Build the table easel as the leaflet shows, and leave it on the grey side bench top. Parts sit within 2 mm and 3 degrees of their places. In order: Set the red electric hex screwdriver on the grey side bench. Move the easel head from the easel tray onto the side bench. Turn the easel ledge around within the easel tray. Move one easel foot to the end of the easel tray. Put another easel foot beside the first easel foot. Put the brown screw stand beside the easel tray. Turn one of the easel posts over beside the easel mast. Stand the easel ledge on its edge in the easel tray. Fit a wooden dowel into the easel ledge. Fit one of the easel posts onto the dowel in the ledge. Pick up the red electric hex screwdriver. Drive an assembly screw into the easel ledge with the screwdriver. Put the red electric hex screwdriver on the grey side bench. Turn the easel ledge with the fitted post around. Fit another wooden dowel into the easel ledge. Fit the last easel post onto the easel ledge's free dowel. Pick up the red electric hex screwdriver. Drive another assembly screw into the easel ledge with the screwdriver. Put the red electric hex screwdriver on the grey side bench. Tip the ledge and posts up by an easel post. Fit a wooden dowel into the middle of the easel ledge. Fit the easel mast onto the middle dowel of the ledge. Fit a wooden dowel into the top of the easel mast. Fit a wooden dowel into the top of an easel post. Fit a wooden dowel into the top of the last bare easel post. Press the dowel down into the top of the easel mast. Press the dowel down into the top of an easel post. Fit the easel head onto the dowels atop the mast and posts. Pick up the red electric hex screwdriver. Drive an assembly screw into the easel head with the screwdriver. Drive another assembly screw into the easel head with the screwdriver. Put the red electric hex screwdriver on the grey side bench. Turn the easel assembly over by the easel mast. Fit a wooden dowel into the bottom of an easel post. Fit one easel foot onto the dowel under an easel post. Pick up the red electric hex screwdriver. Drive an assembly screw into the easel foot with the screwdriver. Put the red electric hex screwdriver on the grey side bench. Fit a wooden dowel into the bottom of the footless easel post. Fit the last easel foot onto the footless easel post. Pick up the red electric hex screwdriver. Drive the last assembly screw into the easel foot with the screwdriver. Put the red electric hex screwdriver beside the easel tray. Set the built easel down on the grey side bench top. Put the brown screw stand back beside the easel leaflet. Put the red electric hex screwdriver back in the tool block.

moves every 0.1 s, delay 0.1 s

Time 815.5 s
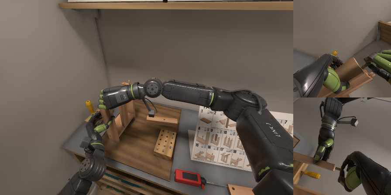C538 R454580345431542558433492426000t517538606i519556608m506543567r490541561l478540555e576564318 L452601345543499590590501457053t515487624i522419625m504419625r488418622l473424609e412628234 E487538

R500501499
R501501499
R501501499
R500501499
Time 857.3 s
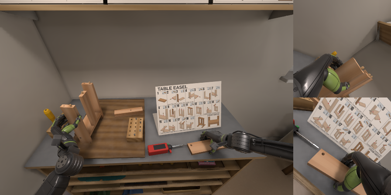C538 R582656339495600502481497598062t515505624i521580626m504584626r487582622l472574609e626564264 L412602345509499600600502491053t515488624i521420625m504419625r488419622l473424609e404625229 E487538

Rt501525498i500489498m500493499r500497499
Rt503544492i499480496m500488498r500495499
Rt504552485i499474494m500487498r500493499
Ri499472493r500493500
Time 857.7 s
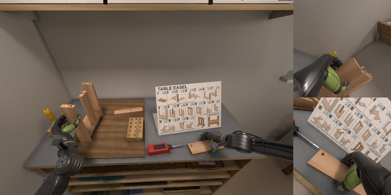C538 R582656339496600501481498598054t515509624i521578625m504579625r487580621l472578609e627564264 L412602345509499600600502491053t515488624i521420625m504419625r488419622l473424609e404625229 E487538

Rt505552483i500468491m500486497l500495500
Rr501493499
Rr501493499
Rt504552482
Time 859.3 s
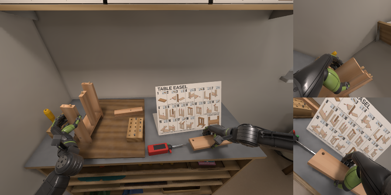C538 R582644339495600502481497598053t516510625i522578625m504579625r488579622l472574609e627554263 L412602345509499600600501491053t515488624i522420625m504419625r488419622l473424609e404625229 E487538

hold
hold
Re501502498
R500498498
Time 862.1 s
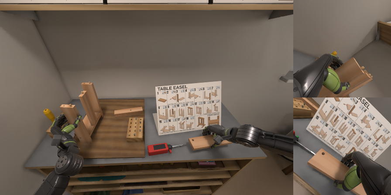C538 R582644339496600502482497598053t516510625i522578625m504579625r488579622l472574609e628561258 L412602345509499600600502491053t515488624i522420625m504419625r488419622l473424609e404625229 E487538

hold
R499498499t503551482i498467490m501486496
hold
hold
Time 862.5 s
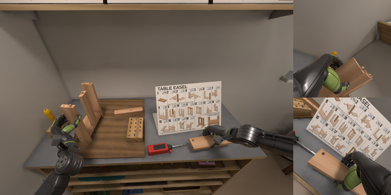C538 R582644339496600502482497598053t516510625i521578625m505579625r488579622l472574609e628561258 L412602345509499600600501491053t515488624i522420625m504419625r488419622l473424609e404625229 E487538

R498497499500499500500
R491492501500498500500
R482486503500496500500
R472479505500493500500
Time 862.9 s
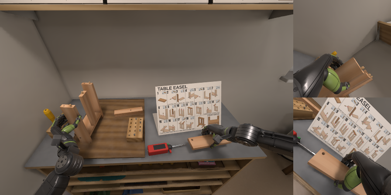C538 R578641340496600502478497598053t516510625i521578625m505579625r488579622l472574609e628561260 L412602345509499600600502491053t515488624i522420625m504419625r488419622l473424609e404625229 E487538

R465475506500491500500
R459471507500490500500
R456469507500489500500e492493525 Le500500499
R455468507500489500500e490493527
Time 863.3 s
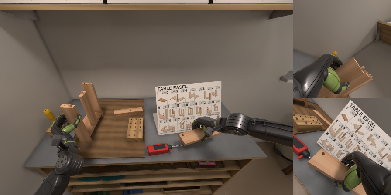C538 R561629343496600501464497593053t516510625i521578625m505579625r488579622l472574609e625557269 L412602345509499600600501491053t515488624i522420625m504419625r488419622l473424609e404625229 E487538

R455469507500489500500e488491529
R455466509501489501500e484486531
R455468507501489500500e483486531
R455467507501489500500e480485531
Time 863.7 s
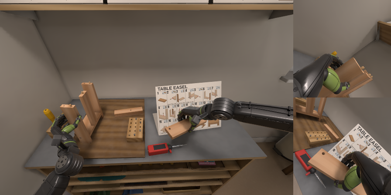C538 R542616346496600501449497586053t516510625i521578625m505579625r488579622l472574609e619552283 L412602345509499600600501491053t515488624i522420625m504419625r488419622l473424609e404625229 E487538

R455468507500489500500e476483532
R455468508500489500500e474483531
R455468508500489500500e472481529
R456468507500489501500e469481527
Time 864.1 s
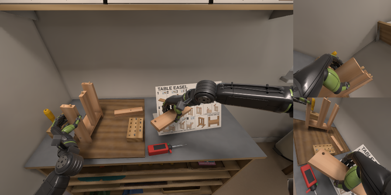C538 R523603350496600499435498576053t516510625i521578625m505579625r488579622l472574609e608544296 L412602345509499600600501491053t515488624i522420625m504419625r488419622l473424609e404625229 E487538

R456467507501489501500
R455467507501488500500
R455468508500489500500
R456468508500489500500 Lt505447479r500508498
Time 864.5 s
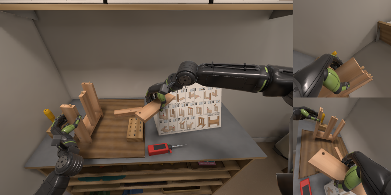C538 R503590353496600499423498563053t516510625i521578625m505579625r488579622l472574609e594537307 L412602345509499600600501491053t515488624i522420625m504419625r488419622l473424609e404625228 E487538

R456468507501489500500
R457468507501489500500e459488516
R458469507501489500500e458489514
R462472506501491501500e461492511
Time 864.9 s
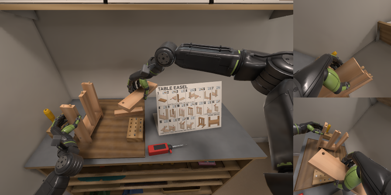C538 R484576357497600498413498549053t516510625i521578625m505579625r488579622l472574609e576533314 L412602345509499600600502491053t515488624i522420625m504419625r488419621l473424609e404625228 E487538

R469478504500493501500
R477482503500494500500
R484486502501495500500t502551483i499468491
R491491501
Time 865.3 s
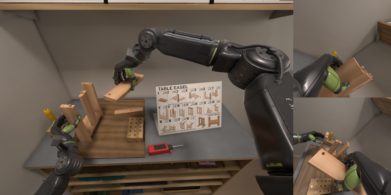C538 R473569359497600498408498540053t515510625i520578625m505579625r488579622l472574609e564531317 L412602344509499600600502491053t516488624i522420625m504419625r488419621l473424609e405625228 E487538

R495494500500499501500
hold
hold
hold
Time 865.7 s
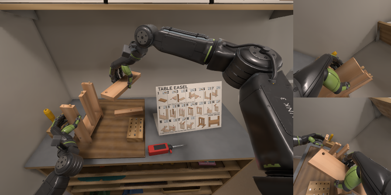C538 R471567359496600498408497539053t515510625i520578625m504579625r488579622l472574609e563531317 L412602344509499600600502491053t516488624i522420625m504419625r488419621l473424609e404625228 E487538

hold
hold
R503499499
hold
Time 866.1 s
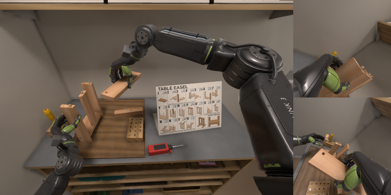C538 R472568359496600498408497539053t515510625i520578625m504579625r488579622l472574609e563531317 L412602344509499600600502491053t516488624i522420625m504419625r488419621l473424609e405625228 E487538

hold
R501498499500500499500
hold
hold
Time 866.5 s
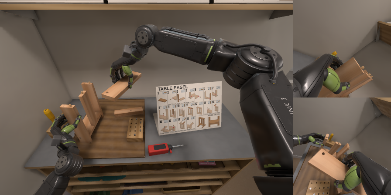C538 R472568359497600498408498539053t515510625i520578625m504579625r488579622l472574609e563531317 L412602344509499600600502491053t516488624i522420625m504419625r488419621l473424609e404625228 E487538

hold
L503499499 B501500502
L505499500500501500500t503447479 B502499504
L506499500 B503499506
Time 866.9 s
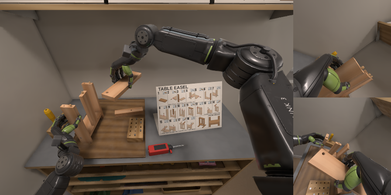C538 R472568359497600498408498539053t515510625i520578625m504579625r488579622l472574609e563531317 L413602345510499600600502490053t515488624i522420625m504419625r488419621l473424609e405625229 E487538

R501499499 L508499500500502500500 B504499509
L509499501500503500500 B505499511
L511499500500503500500 B506498513
L513499500500503500500 B508498515
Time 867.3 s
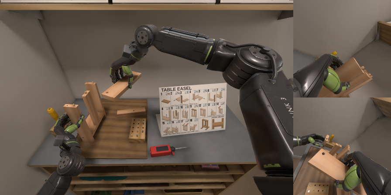C538 R472568359497600498408498539053t515510625i520578625m504579625r488579622l472574609e563531317 L417602345513499599599501487053t515488624i522420625m504419625r488419621l473424609e406626229 E487538

L515499500500503500500 B509497517
L515499501500504500500 B509497518
L516499501500504500500 B509497520
L518499500500505500500 B510497521
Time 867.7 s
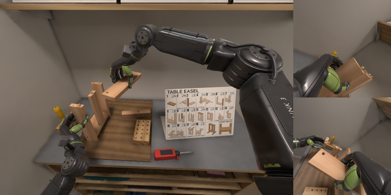C538 R472568359497600498408498539053t515510625i520578625m504579625r488579622l472574609e563531317 L423602346518499598598501482053t515488624i522420625m504419625r488419621l473424609e407626230 E487538

L518499500500505500500 B511497522
L519499500500505500500 B511497523
L519499499500505500500 B511497523
L519499499500505500500 B512497523
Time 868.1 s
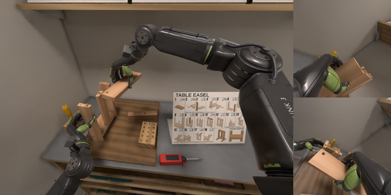C538 R472568359497600498408498539053t515510625i520578625m504579625r488579622l472574609e563531317 L432602346526499597597502475053t515488624i522420625m504419625r488419621l473424609e409627230 E487538

L519499499500505500500 B512497523
L519499498500505500500 B511497523
L519499498500505500500 B510497522
L518499498500504500500 B510497522
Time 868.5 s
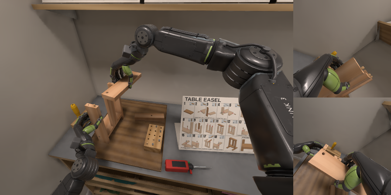C538 R472568359497600498408498539053t515510625i520578625m504579625r488579622l472574609e563531317 L440602345532499595595502468053t515488624i522420625m504419625r488419621l473424609e411628231 E487538

L517499498500504500500 B510497521
L516499498500504500500 B510497519
L514499497500504500500 B509497517
L513499497500504500500 B508498516
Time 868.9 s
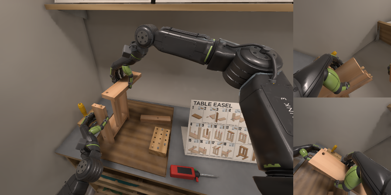C538 R472568359497600498408498539053t515510625i520578625m504579625r488579622l472574609e563531317 L447602344538499593593502462053t515488624i522420625m504419625r488419621l473424609e412629231 E487538

L512499498500503500500 B507498514
L510499498500502500500 B506498512
L508499498500502500500 B504498510
L506499499501502500500 B503499508
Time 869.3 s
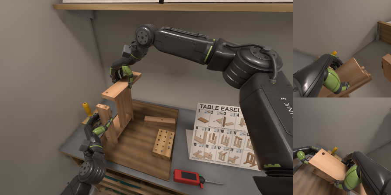C538 R472568359497600498408498539053t515510625i520578625m504579625r488579622l472574609e563531317 L451602343541499591591501459053t515488624i522420625m504419625r488419621l473424609e413629231 E487538

L504499499 B502499505
L502499499
hold
hold
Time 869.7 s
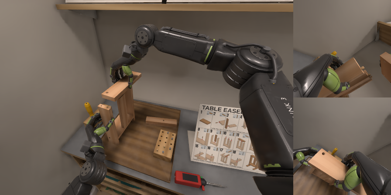C538 R472568359497600498408498539053t515510625i520578625m504579625r488579622l472574609e563531317 L452602343542498591591502458053t515488624i522420625m504419625r488419621l473424609e413629231 E487538

R493502501
R486505504501499500500
R480508505501498500500 L500499499
R478509506
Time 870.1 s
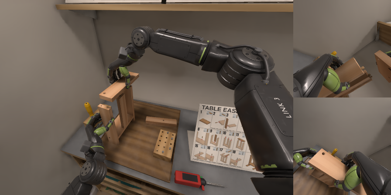C538 R467570361497600498407498538053t515510625i520578625m504579625r488579622l472574609e557533318 L452602343542498591591502458053t515488624i522420625m504419625r488419621l473424609e413629232 E487538

R481511505501499500500
R486512503501499500500
R492512501
R498511500
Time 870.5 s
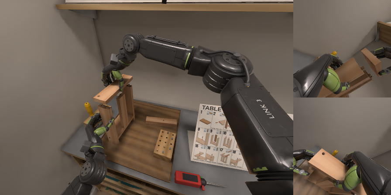C538 R460576363497600499407498537053t515510625i520578625m504579625r488579622l472574609e550536319 L452602343542498591591502458053t515488624i522420625m504419625r488419621l473424609e414629231 E487538

R501507499
R501504499
hold
hold
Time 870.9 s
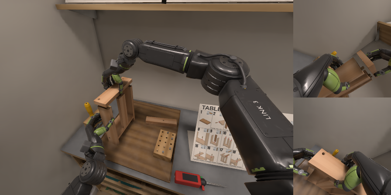C538 R460579363497600499407498537053t515510625i520578625m504579625r488579622l472574609e550538320 L452602343542498591591502458053t515488624i522420625m504419625r488419621l473424609e413629231 E487538

hold
hold
hold
Rt502551482i500468491r500493499
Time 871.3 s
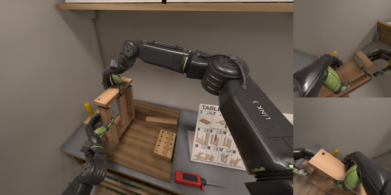C538 R460579363497600499407498537053t515510625i520578625m504579625r488579622l472574609e550538320 L452602343542498591591502458053t515488624i522420625m504419625r488419621l473424609e413629231 E487538

R501499499
R502501498 Lt505447480r500508499
R502502498500499500500
R502502498
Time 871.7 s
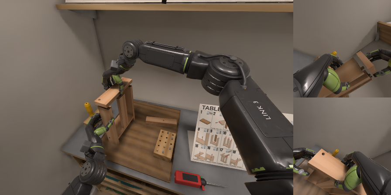C538 R460580363497600499407498536053t514510624i520578625m504579625r487579622l472574609e551538320 L452602343542498591591502458053t515488624i522420625m504419625r488419621l473424609e413629231 E487538

hold
hold
hold
hold
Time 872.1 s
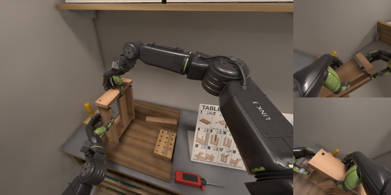C538 R460580363497600499407498536053t514510624i520578625m504579625r487579622l472574609e551539320 L452602343542498591591502458053t515488624i522420625m504419625r488419621l473424609e413629231 E487538

hold
hold
hold
R500499499
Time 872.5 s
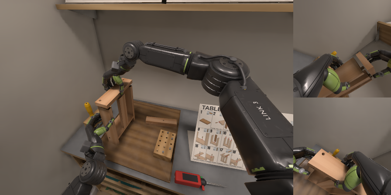C538 R460580363497600499407498536053t514510624i520578625m504579625r487579622l472574609e551539320 L452602343542498591591502458053t515488624i522420625m504419625r488419621l473424609e413629231 E487538

hold
R500498499
hold
hold
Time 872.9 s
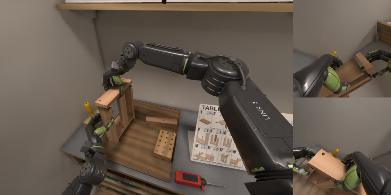C538 R460580363497600499407498536053t514510624i520578625m504579625r487579622l472574609e551539320 L452602343542498591591502458053t515488624i522420625m504419625r488419621l473424609e413629231 E487538

hold
R501498498500502500500e500496499
R501498498501503500500e500495499
R501498498e500497499
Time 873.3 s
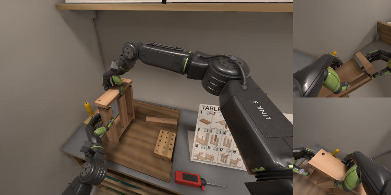C538 R460580363497600499408497538053t514510624i520578625m504579625r487579622l472574609e551537320 L452602343542498591591502458053t515488624i522420625m504419625r488419621l473424609e413629231 E487538

hold
hold
Rt504551482m500486496
hold
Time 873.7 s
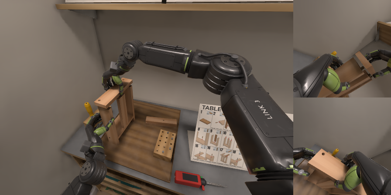C538 R460580363497600499408497538053t514510624i520578625m504579625r487579622l472574609e551537319 L452602343542498591591502458053t515488624i522420625m504419625r488419621l473424609e413629231 E487538

hold
R501500499
R501501499
R501502499
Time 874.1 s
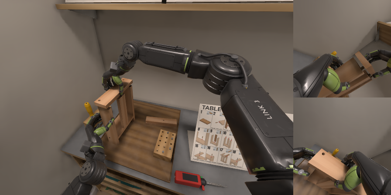C538 R460581363497600499408497538053t514510624i520578625m504579625r487579622l472574609e551537320 L452602343542498591591502458053t515488624i522420625m504419625r488419621l473424609e413629231 E487538

R501502499
R501502499
R501502498
hold
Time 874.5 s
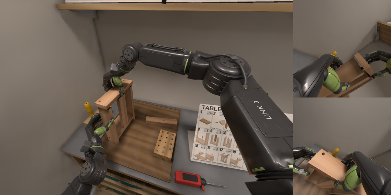C538 R460581363497600500408497538053t514510624i520578625m504579625r487579622l472574609e551538320 L452602343542498591591502458053t515488624i522420625m504419625r488419621l473424609e413629232 E487538

hold
hold
hold
hold
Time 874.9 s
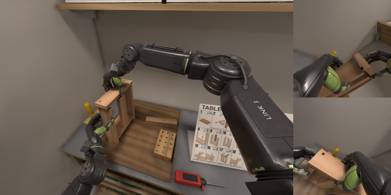C538 R460581363497600500408497538053t514510624i520578625m504579625r487579622l472574609e551538320 L452602343542498591591502458053t515488624i522420625m504419625r488419621l473424609e413629232 E487538

R500503499
R500505499
R501506499
R501507499
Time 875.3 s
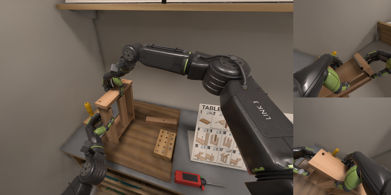C538 R460582363497600500408497538053t514510624i520578625m504579625r487579622l472574609e551538320 L452602343542498591591502458053t515488624i522420625m504419625r488419621l473424609e413629232 E487538

hold
Rt506552483m500486497
hold
hold
hold
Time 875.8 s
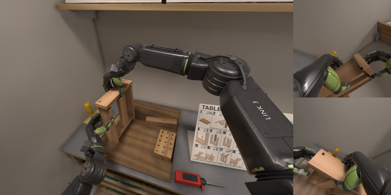C538 R460582363497600500408497538053t514510624i520578625m504579625r487579622l472574609e551538320 L452602343542498591591502458053t515488624i522420625m504419625r488419621l473424609e413629232 E487538

R501504499
R501501499
hold
Rt504541490i500476495m500489498r500494499
